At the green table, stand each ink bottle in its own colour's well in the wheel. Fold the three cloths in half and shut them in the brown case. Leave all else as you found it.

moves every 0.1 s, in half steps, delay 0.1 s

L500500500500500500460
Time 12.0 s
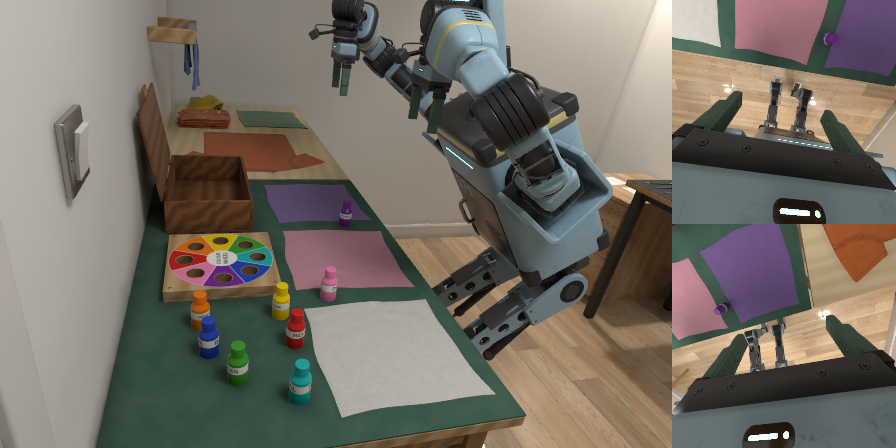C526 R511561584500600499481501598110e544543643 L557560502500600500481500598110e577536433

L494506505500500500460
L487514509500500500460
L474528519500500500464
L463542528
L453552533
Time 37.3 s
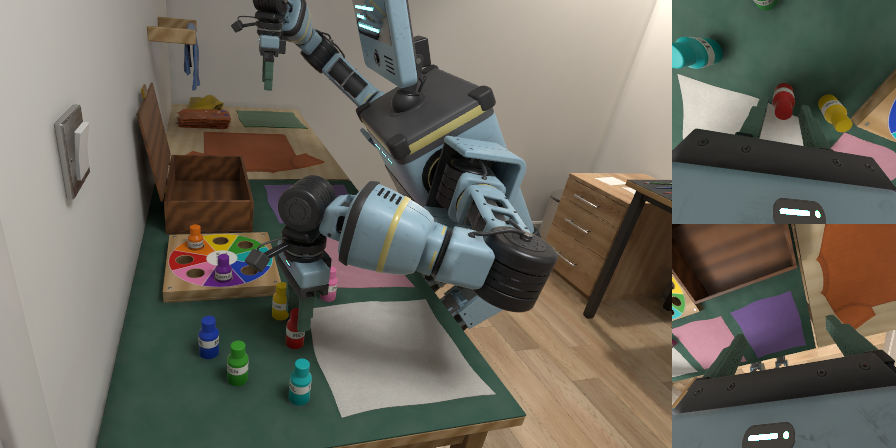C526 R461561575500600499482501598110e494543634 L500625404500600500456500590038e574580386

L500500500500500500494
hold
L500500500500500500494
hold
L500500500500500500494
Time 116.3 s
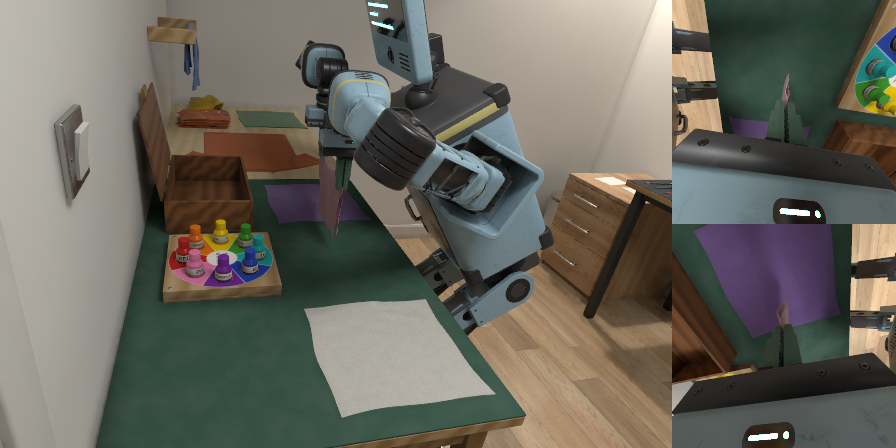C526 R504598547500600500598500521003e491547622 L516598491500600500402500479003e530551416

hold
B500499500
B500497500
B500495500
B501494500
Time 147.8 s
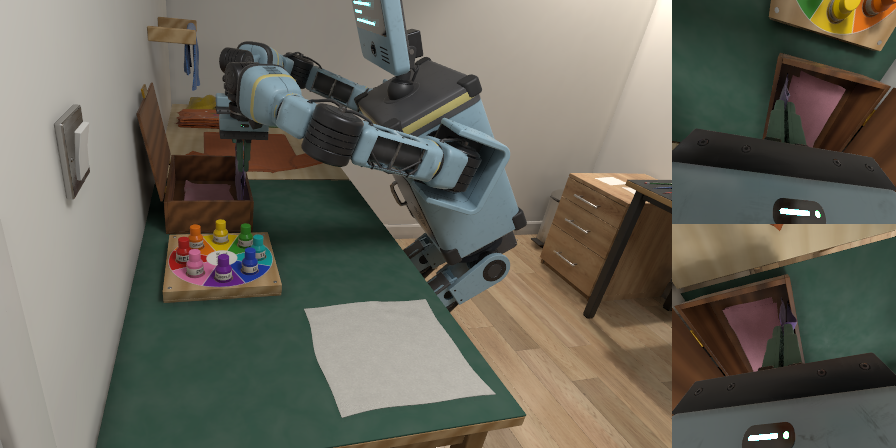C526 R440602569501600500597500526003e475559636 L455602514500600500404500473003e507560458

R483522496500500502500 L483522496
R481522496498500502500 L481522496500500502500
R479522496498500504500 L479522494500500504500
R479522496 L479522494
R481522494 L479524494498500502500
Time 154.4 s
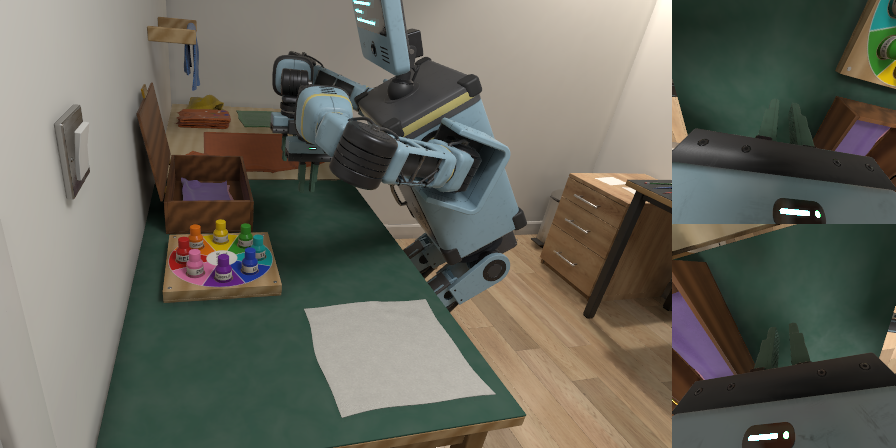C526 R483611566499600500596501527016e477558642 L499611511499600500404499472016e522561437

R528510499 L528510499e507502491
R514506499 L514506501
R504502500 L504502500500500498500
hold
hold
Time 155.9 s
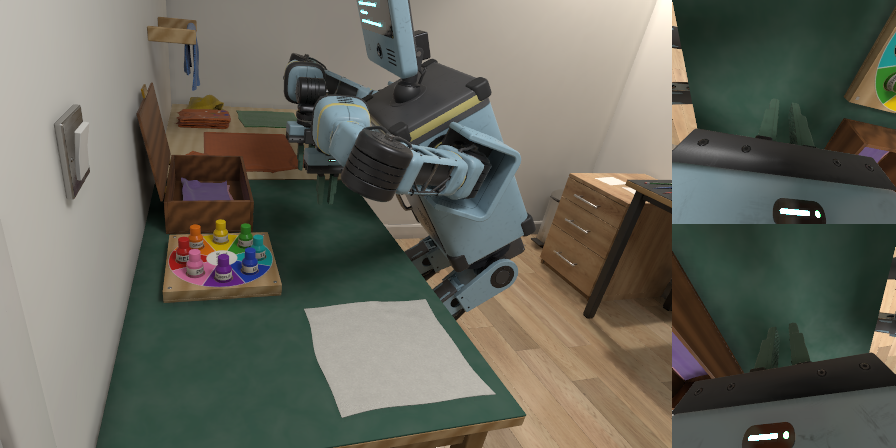C526 R492613555500600500596500527016e481558631 L508613500500600500404500472016e527562425

L500500500 B496527500
B496529500
B496531500
B495533500
B495535500
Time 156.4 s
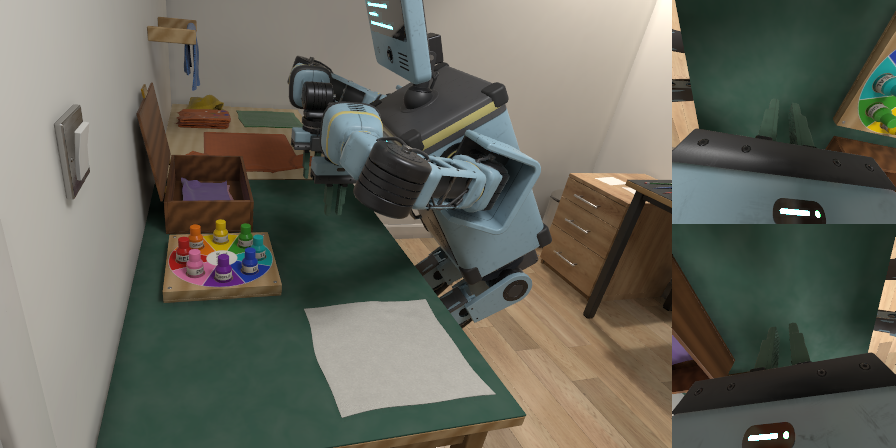C526 R498613539500600500596500527016e486558615 L513613484500600500404500472016e532562409

B495536500
B495537500
B494538500
B494538500
B494539501
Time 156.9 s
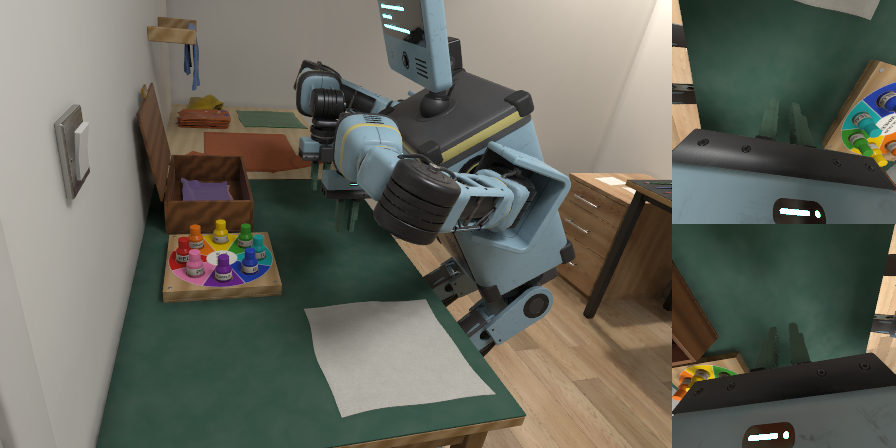C526 R505613519500600500596500527016e493558595 L521613465500600500404500472016e539562390

B495539501
B495539500
B495538500
B494537500
B495536500
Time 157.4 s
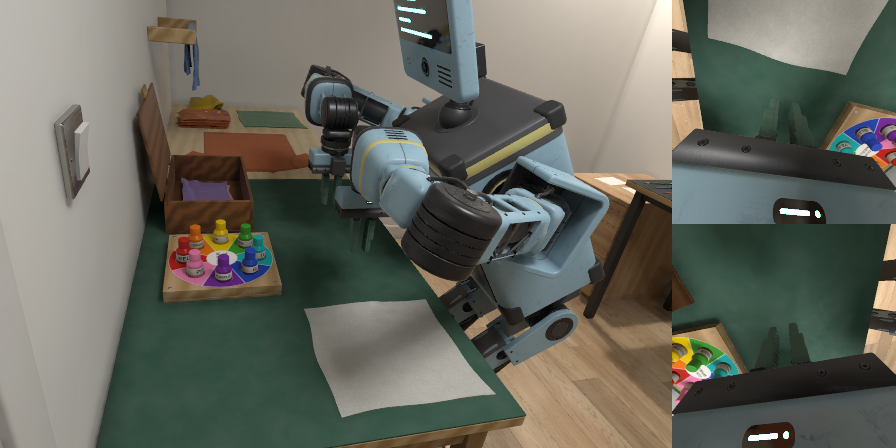C526 R512613499500600500596500528016e500558575 L528613444500600500404500472016e547562369

B495536500
B495535500
B495533500
B496530500
B496528500
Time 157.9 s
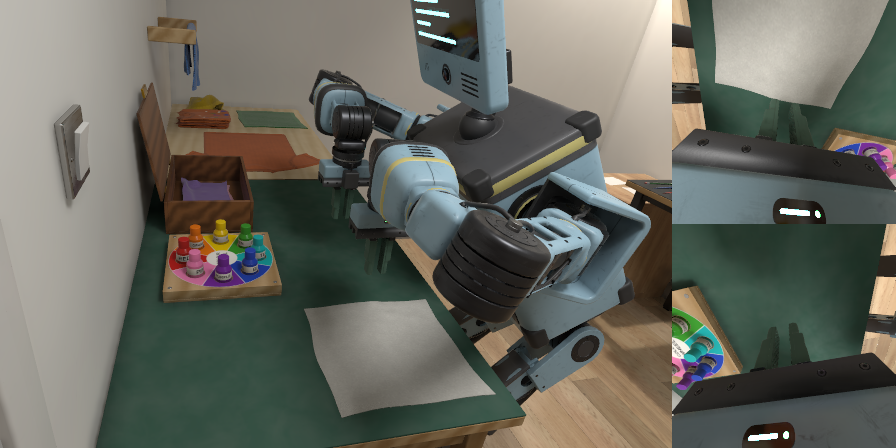C526 R518613481500600500596500528016e506558557 L534613426500600500404500472016e553562352

B496526500
B497524500
B497522500
B497519500
B498516500
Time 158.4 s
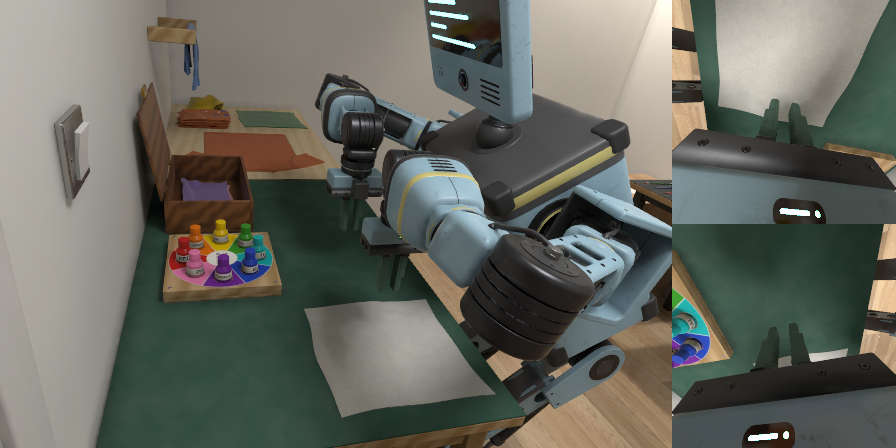C526 R522613469500600500596500528016e510558545 L538613414500600500404500472016e557562339

B498513500
B498510500
B499506500
B500503500
hold
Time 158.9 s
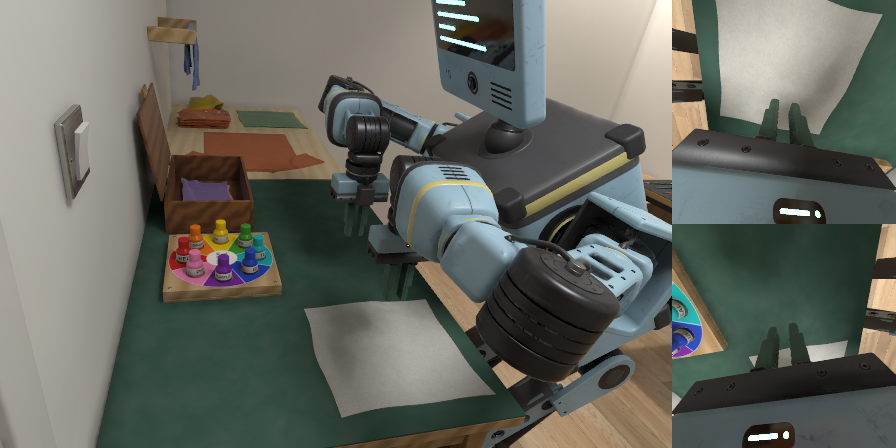C526 R524613464500600500596500528016e512558540 L540613410500600500404500472016e559562335

B500501500
B500502500
B499503500
B499504500
B499505500
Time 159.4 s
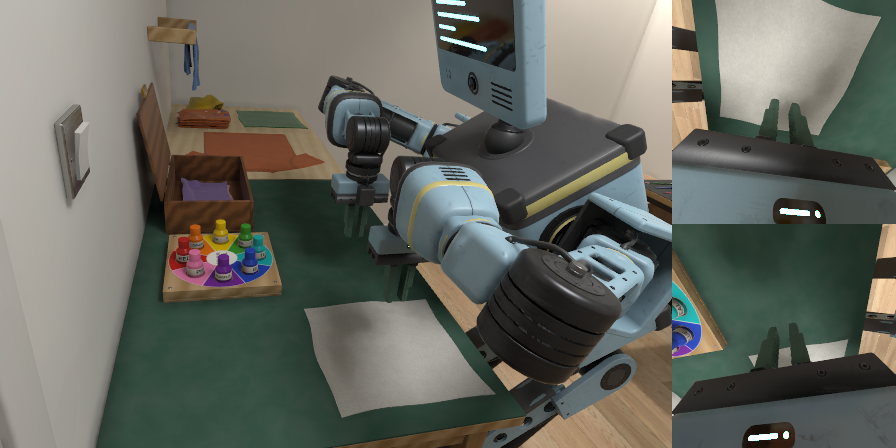C526 R524613463500600500596500528016e512558539 L540613409500600500404500472016e559562334

B500505500
B500506500
B499507500
B498507500
B499508500
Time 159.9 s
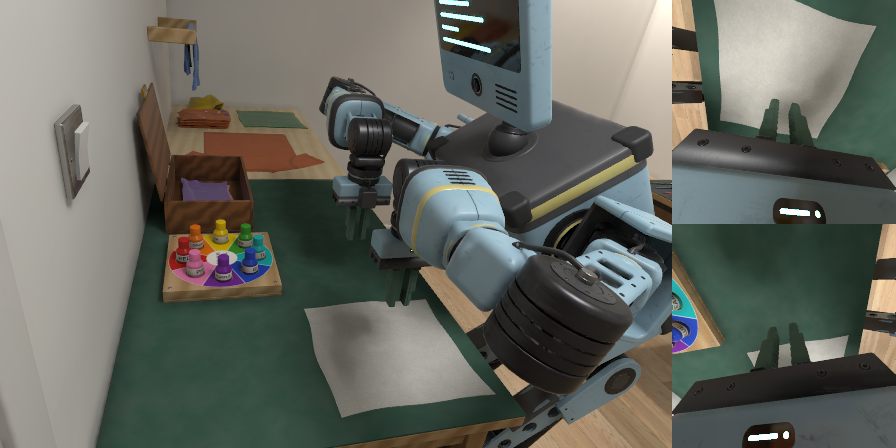C526 R525613460500600500596500528016e513558536 L541613405500600500404500472016e560562331

B499509500
B499509500
B499509500
B498510500
B498510500
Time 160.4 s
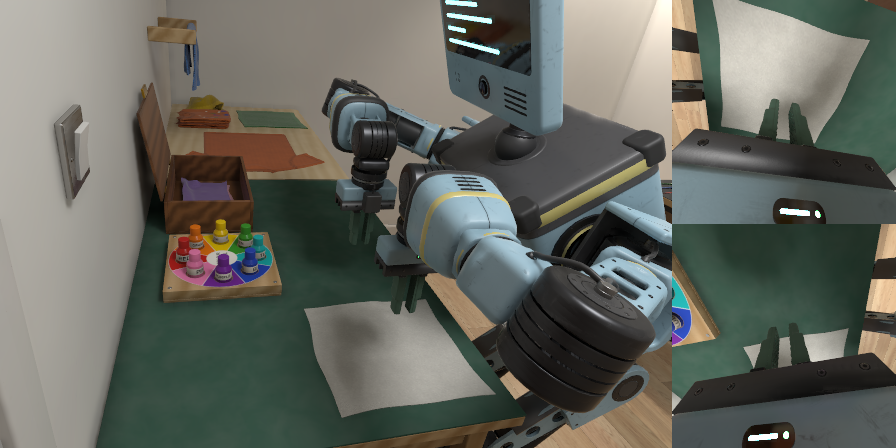C526 R527613455500600500596500528016e515558531 L543613401500600500404500472016e562562326

B498510500
B499511500
B499511500
B499510500
B498510500
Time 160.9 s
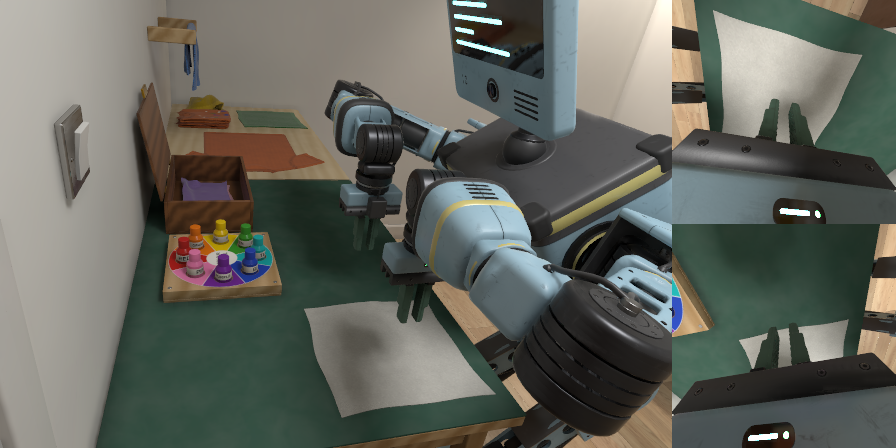C526 R529613450500600500596500528016e517558526 L545613395500600500404500472016e564562320

B498510500
B499510500
B499510500
B499509500
B499508500
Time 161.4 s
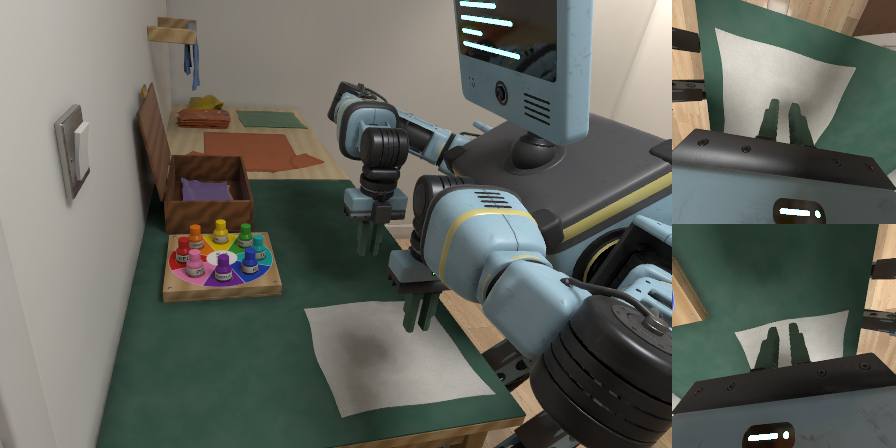C526 R530613444500600500596500528016e519558520 L546613390500600500404500472016e565562315

B499508500
B499508500
B499507500
B499506500
B499505500
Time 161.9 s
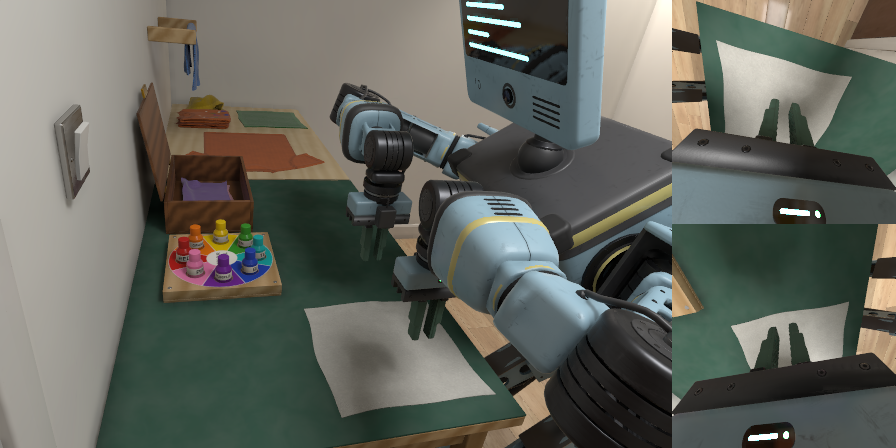C526 R532613441500600500596500528016e520558517 L548613386500600500404500472016e567562311

B499504500
B499503500
B500503500
hold
hold
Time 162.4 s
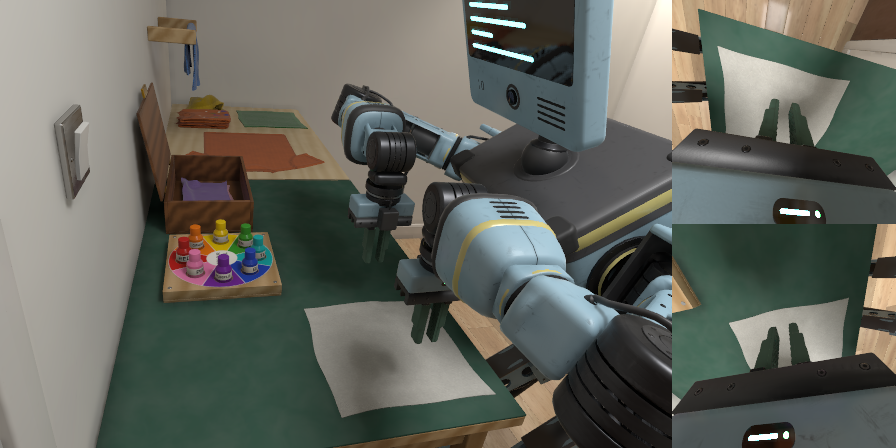C526 R532613439500600500596500528016e521558515 L548613384500600500404500472016e567562310

hold
hold
hold
hold
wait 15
R502510498500500500534 L500510498500500500535
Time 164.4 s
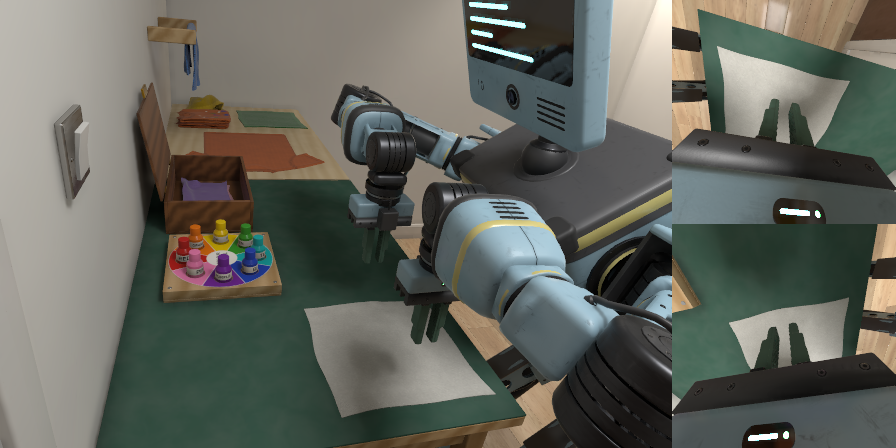C526 R532613439500600500596500528016e521558515 L548613384500600500404500472016e567562310

R502522496 L502522496
R503540492 L503538492
R503552488 L503552490
R505562485 L505562487
R505564487 L505562487500502500500
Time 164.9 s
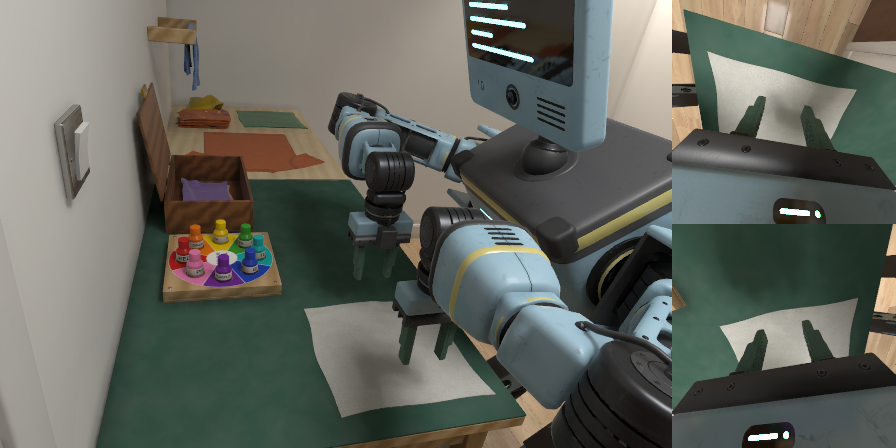C526 R533625437500600500596500528050e518565512 L549625382500600500404500472051e568569307

R505560487e492526483 L505558487e507526489
R505548489 L503548490
R503534492 L501534494
R502522496 L500520496
L500510498
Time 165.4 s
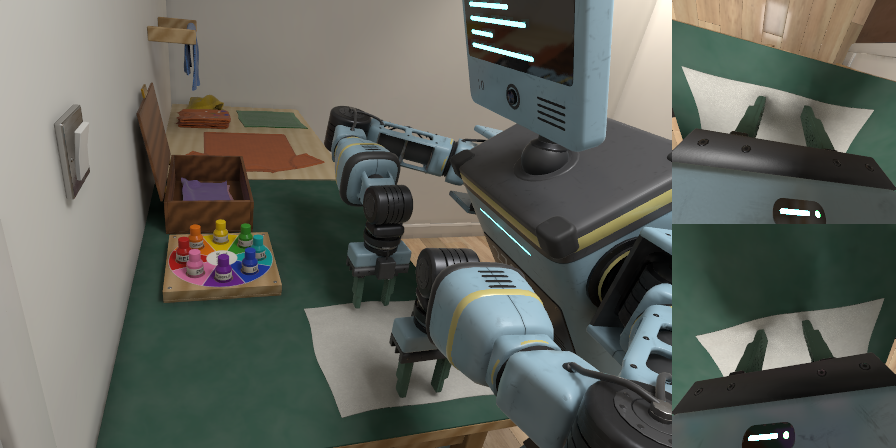C526 R534637434500600500596500528050e517570508 L550636380500600500404500473051e569575305

R500502500
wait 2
R500502500 L500500500
R500504500 L500502500
R500504500 L500504500
R500506500 L500506500
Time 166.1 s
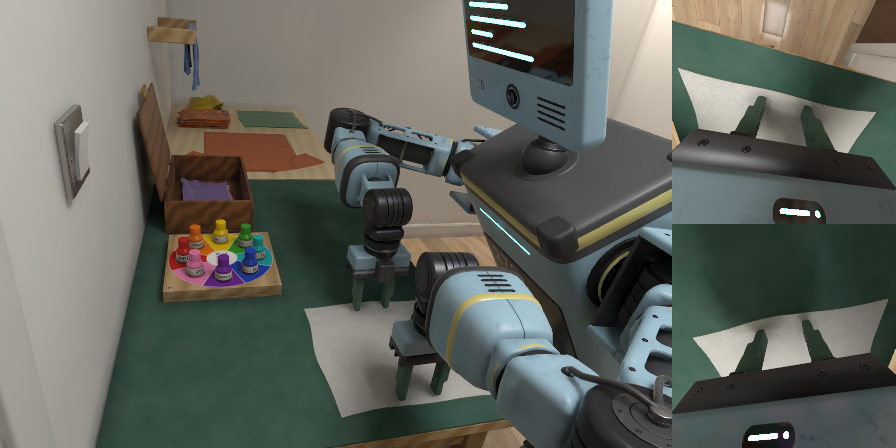C526 R534637434500600500596500528050e516571508 L550637380500600500404500473051e569575305

R500506500 L500506500
R500506500 L500504500
L500506500
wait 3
R500506500500500500497 L500506500502500500497
L500504500
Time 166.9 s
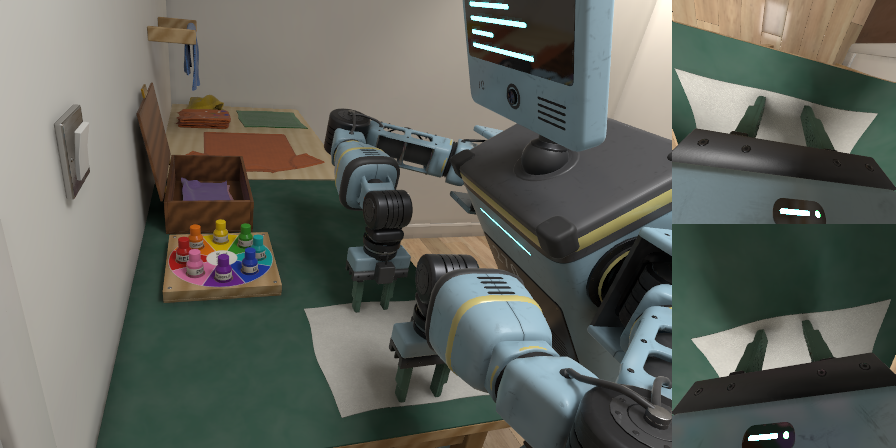C526 R534638434500600500596500528049e516571508 L550638380500600499404499473051e569576305

R500504500500500500497 L500504500500500498497
hold
R500506500500500500497 L500506500500500500497
hold
R500504500500500500497 L502506500502500498497
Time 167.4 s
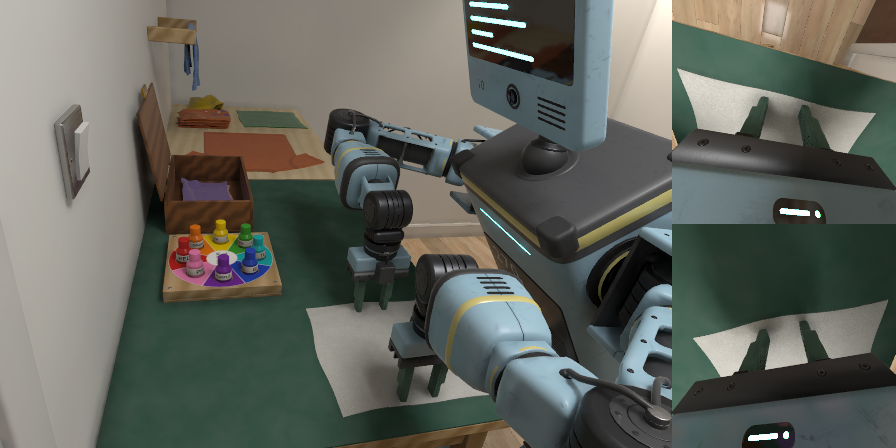C526 R534638434500600500596500528043e516571507 L550638380499600500404499473043e569576305

L502504500
R498506500500500500497 L502504500500500500497
L502506500
R498504500500500500497 L502506500500500498497
hold
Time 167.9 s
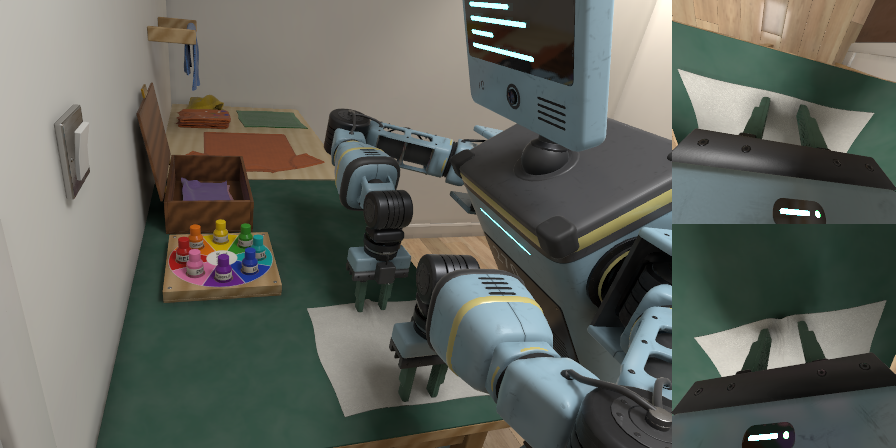C526 R534638434500600500596500528036e516571507 L550638380499600500404499473037e569576305

R500506500500500500497 L500504498500500500497
hold
R500506500500500500497 L500506500500500498497
hold
R498504500500500498497 L500506500500500500497
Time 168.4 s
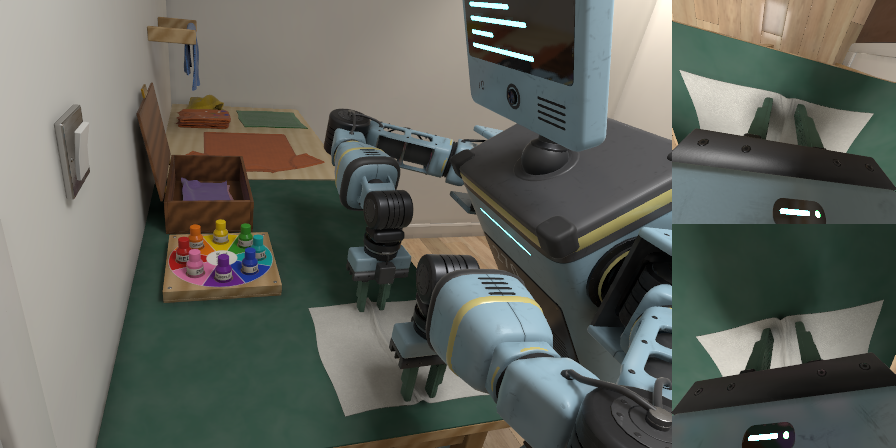C526 R534638434500600501596500528032e516571507 L550638380500600500404500473032e569576305

hold
R500506500498502500497 L502504500502500498497
hold
R500506500500500500497 L500506500500500500497
hold
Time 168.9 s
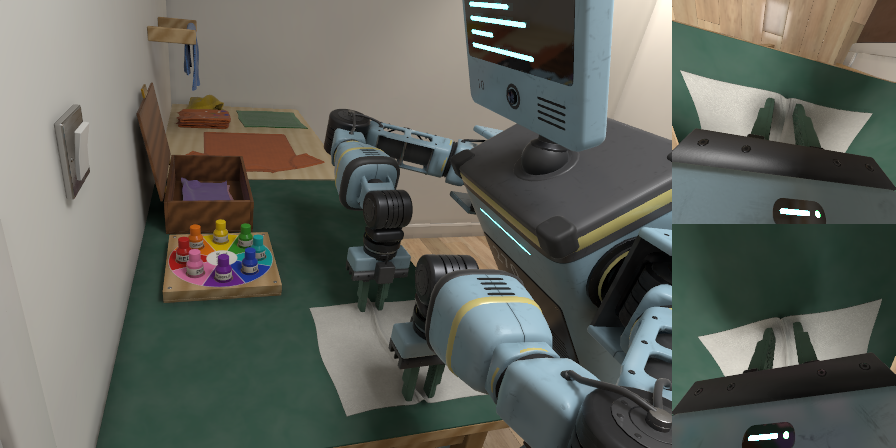C526 R534638434500600500596500527025e516572508 L550638380500600500404500473025e569576305

R500506500500500500497 L502504500500500500497
hold
R498504500500500500497 L500506500500500498497
hold
R498506500500500500497 L500506498500500500497
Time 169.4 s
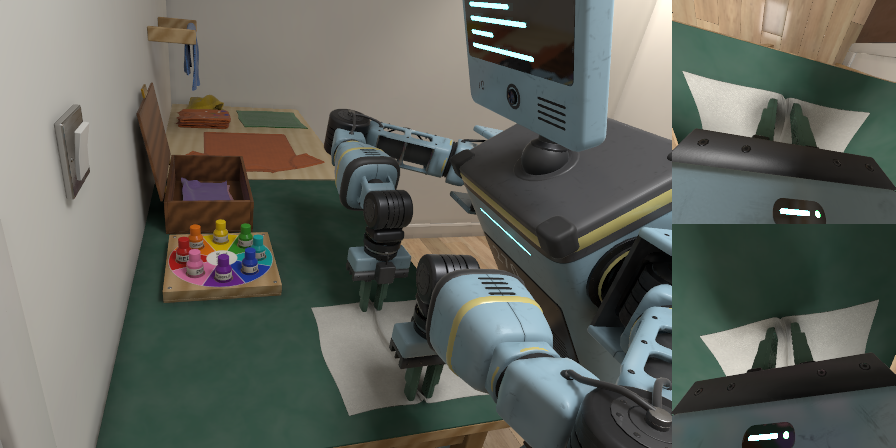C526 R534638434500600500596500527020e516572508 L550638380500600500404500472020e569576305

hold
R500506500500500500497 L500504500500500498497
hold
R500506500500500500497 L500506500500500500497
hold
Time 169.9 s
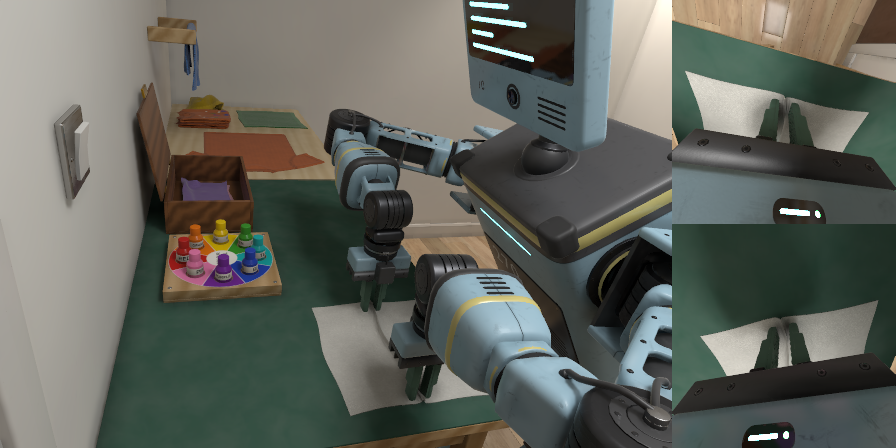C526 R534638434500600500596500527014e516572507 L550638380500600499404500472013e569576306

R498504500500500500497 L502506500502500500497
hold
R498506500500500500497 L500506498500500498497
hold
R500506500500500498497 L500504500500500500497
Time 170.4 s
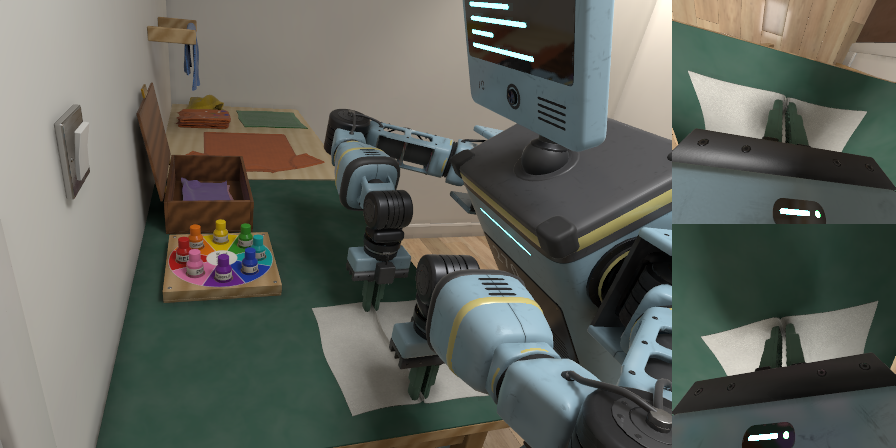C526 R534638434500600500596500527008e516572507 L550638380500600500404500472006e569576305

hold
R498506500500500500500 L502506500
hold
R498504500
L502506500500502498508
hold
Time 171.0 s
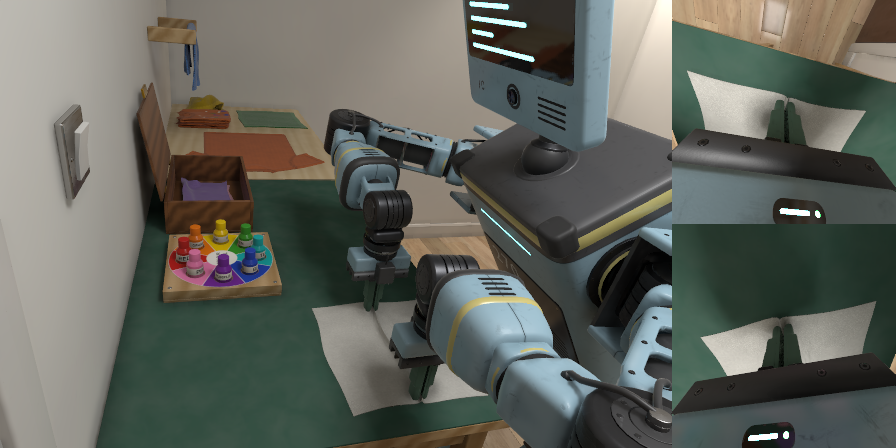C526 R534638434500600500596500527003e516572507 L550638380499600500404499472003e569576305

hold
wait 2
R498498500500500500497 L502498500500500498504
R498488500 L502488500
R500472500 L500472500
R500458502498500500504 L500460500
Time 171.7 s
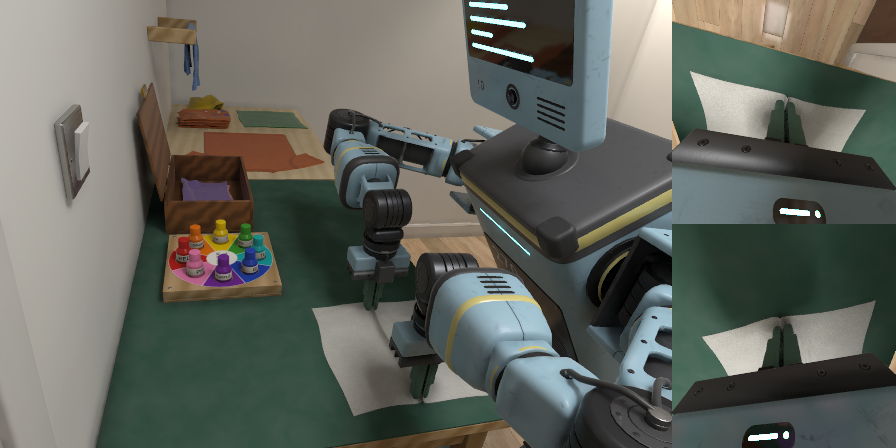C526 R534636434500600500596500527002e517570508 L550636380500600500404500473003e569574305

R500452502 L498452498
R500448500 L498450498
R500448498 L500448498
R498448500 L500448500500498500500
R500448502 L500448500e506468501
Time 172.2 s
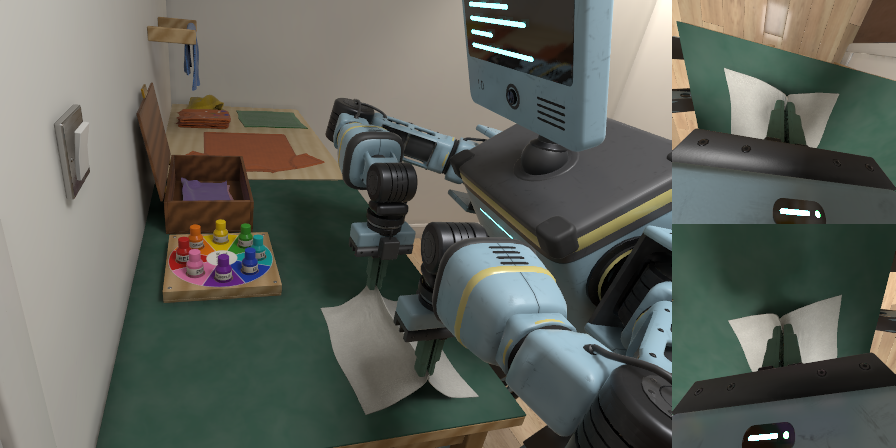C526 R534622434500600499596500527003e518563509 L550622379500600500404500473003e571568305

R500448502 L500448500e506468501
R500448500e508466499 L498448500e508470501
R498448500502500500500 L498450500
R498448500 L500448498
R500450500 L500450498
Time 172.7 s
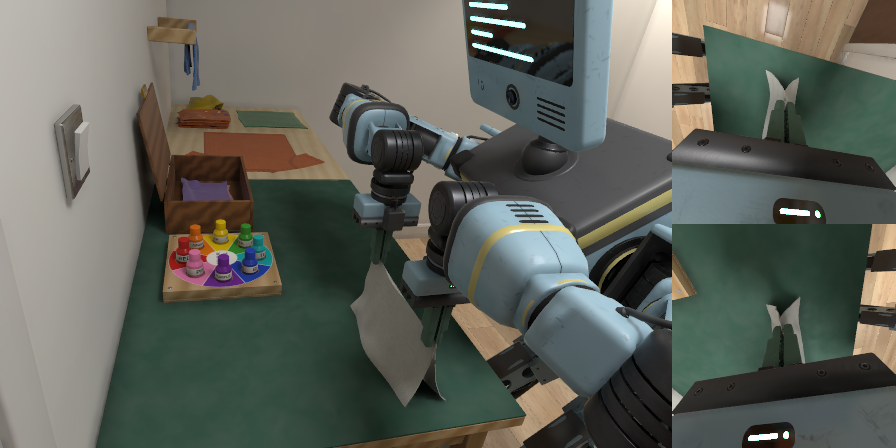C526 R534608434500600500596500527003e520555510 L550608380500600500404500472003e572560306

R500454500 L498456498
R500462500 L498462500
R500474500 L500472500
R500484500 L500484500
hold
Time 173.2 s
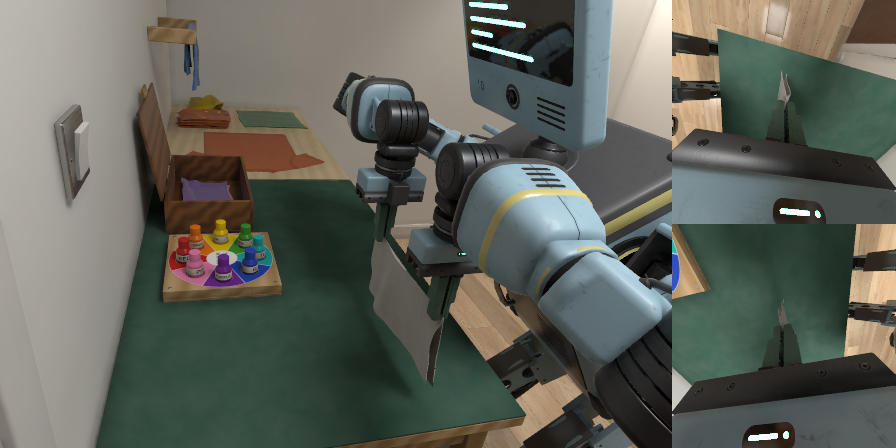C526 R534597434500600500596500527003e522551509 L550597379500600500404500472003e573556307

hold
hold
hold
B500497500
B501494500
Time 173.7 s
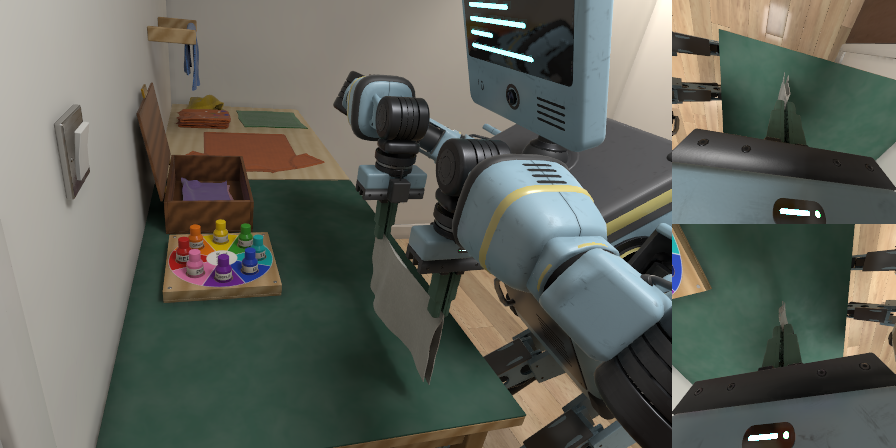C526 R534597434500600500596500527003e522551510 L549597379500600500404500472003e573556307

B501492500
R498500502 B502489500
B502486500
B502484500
B502481500
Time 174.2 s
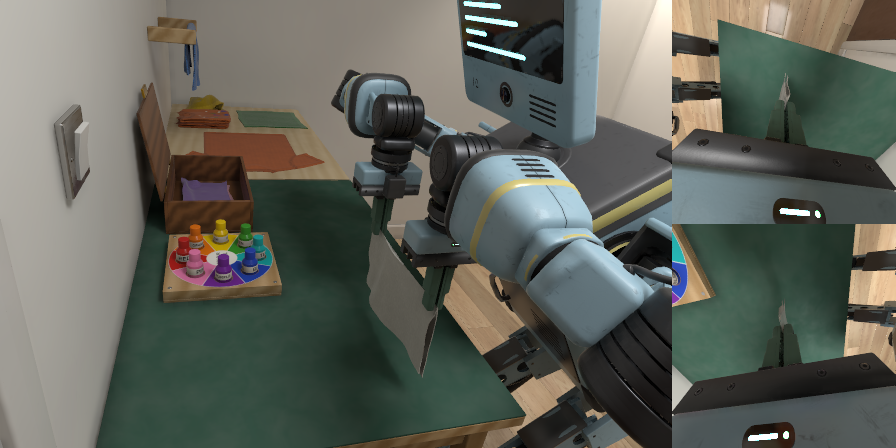C526 R532597440500600500596500527003e519551516 L548597385500600500404500472003e570556314

B503478500
B503476500
B504474500
B504472500
B504471500
